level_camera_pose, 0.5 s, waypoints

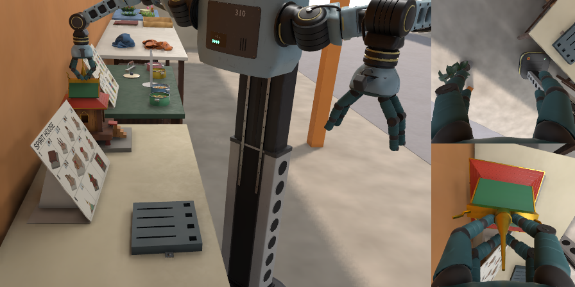R -519 455 1650, 1 100 0, 94 -1 34, 23, tips 18 -20 131, 19 20 131, -19 7 128, -19 -8 128. L 313 284 746, 0 100 0, -75 0 66, 112, tips 19 66 131, 19 -66 131, -19 -66 131, -19 66 131. Base. Camera 1500, 2 40 92, 100 -6 0
R370614663501600500594499534023t500500500i500500500m500500500r500500500 L578571436500600500425500566112t500500500i500500500m500500500r500500500 B500500500

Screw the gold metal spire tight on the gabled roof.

R370614663501600500594499534028t500498500i500503499m500512502r500489502
